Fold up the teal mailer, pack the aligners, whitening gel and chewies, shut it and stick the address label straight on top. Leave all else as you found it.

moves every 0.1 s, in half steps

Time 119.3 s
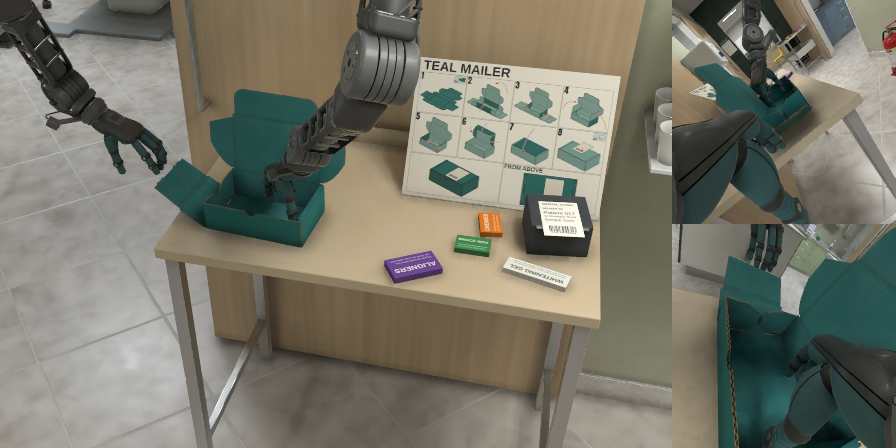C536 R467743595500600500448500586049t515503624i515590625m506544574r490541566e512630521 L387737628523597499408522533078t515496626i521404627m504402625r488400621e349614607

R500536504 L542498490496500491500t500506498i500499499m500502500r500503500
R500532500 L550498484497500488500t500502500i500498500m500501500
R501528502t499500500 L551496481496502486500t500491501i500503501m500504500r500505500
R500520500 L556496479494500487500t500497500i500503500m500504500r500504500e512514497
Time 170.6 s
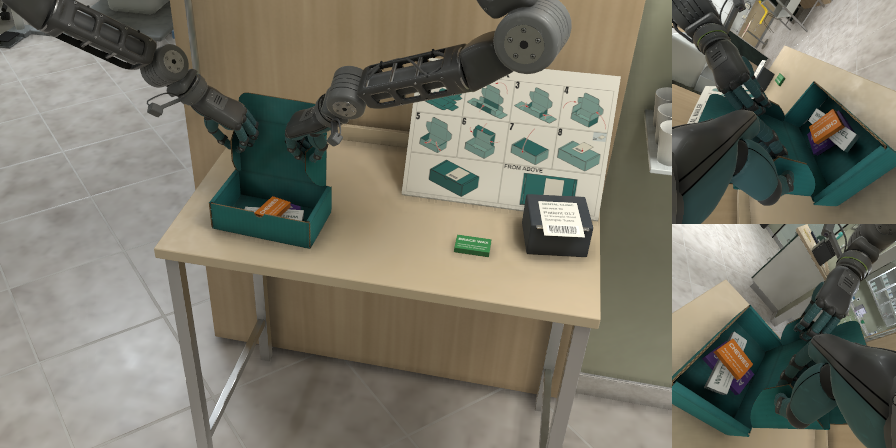C536 R484714597513594532408500539004t517543619i520559623m504564623r487567622e572625539 L443715612510594533405500530007t517458619i520441622m504433623r487431621e354608582

R504500494498492501500t501512495i500490497m500495499r500494500 L495498498499508498500t500497499i500499500
R503500497t501510497i500492498r500496500 L496500500t500495498i499500500
R503500497500498500500t501512495i499491497m500498500 L496500500t500497498i500499500
R504500498 L498500501t500496498i500501500
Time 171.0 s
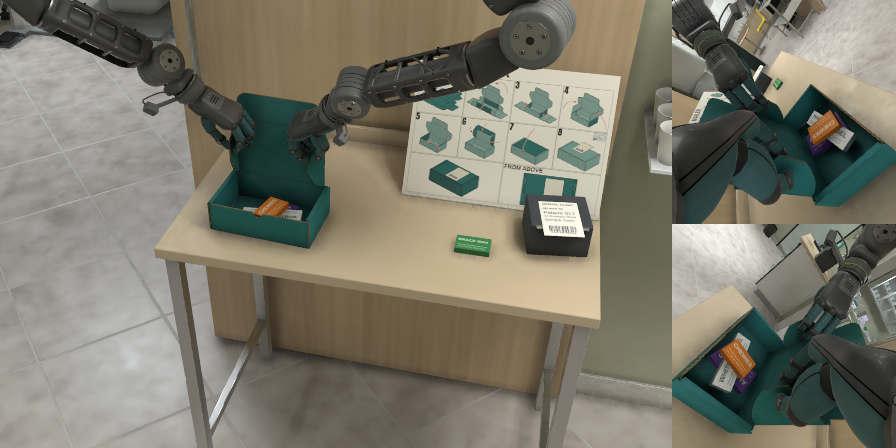C536 R484714596512594532406499535000t516544620i521559624m504559623r487561622e574624540 L442715612512594532406500533006t517457619i520440622m504433623r487431621e351608586

R504502498500502500500t502515494i500488496m500496500r500497500 L496498502500498500500t500498499i500499500
R503500501501504502500t501508498i500492498m500499501 L496500502499496498500t500497499i500501500
R502500499501506502500t500500501i500496499m500502501 L497500499499494498500t500498499i500499500
R501500502501508502500t500503499i499494499m500502501r500499500 L500500500501490497500t500495498i500502500
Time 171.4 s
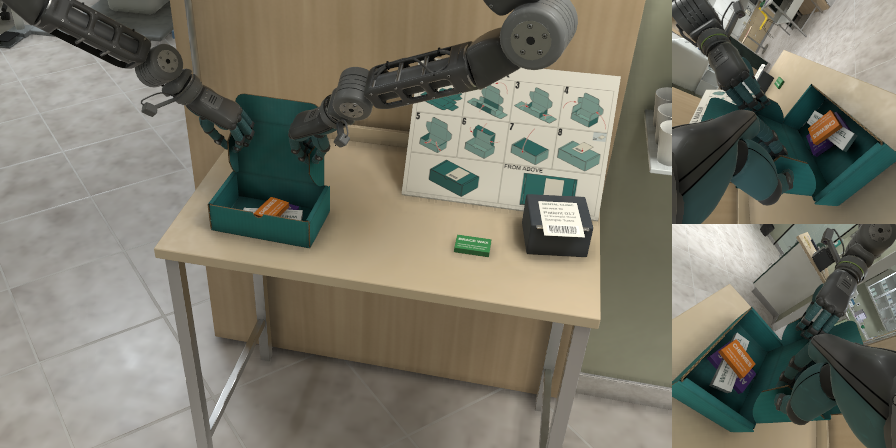C536 R485714596511594532407498538000t516543621i521558624m504558624r487558622e573623538 L441715612512594532405501531006t517457619i520440622m504433623r487431621e351608586

R496502502502512504500t501503499i500496499 L504498498500486496500t500494498m500501500
R495502502504516505500t501505498 L505498496499480494500t501488496i500508498m500507499r500504500
R493500503505520506500t502508497i500495498m500499499 L507500497499476492500r500506500
R492500506503522507500t502510496i500494498m500498499 L508500494499472492500t501489496i500508498m500506499r500507500
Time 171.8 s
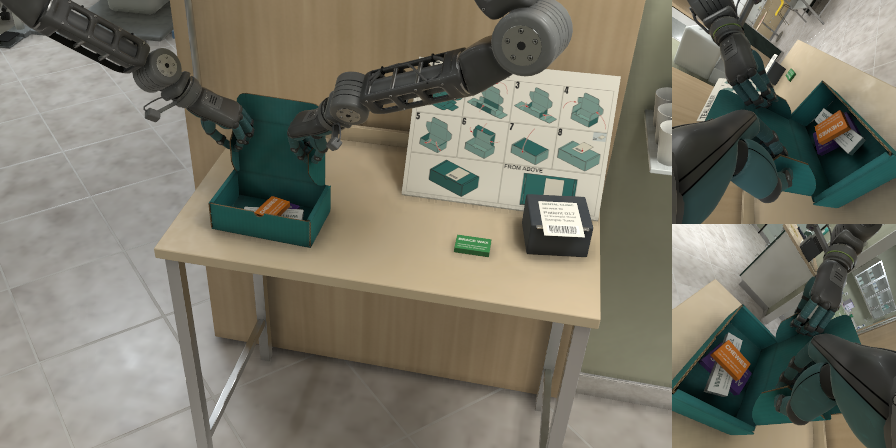C536 R484714596512594533412494548001t516543622i521557624m504559624r487558622e569624532 L442715611511594533402506518000t517455619i521442623m504438623r487435622e353607581

R491500509503522507500t502513494i500492497m500498499 L509498496499472492500t501488495i500510497m500504500
R490500507506522508500t502515493i500490496m500498499e463504466 L509498496499472492500t502487494
R489500505508522507500t503516492i499489495m500497499 L510498498500470491500t502485494i499511497m500503500r499501501
R489500505505522506500 L509498496500470491500t503484493i499511496
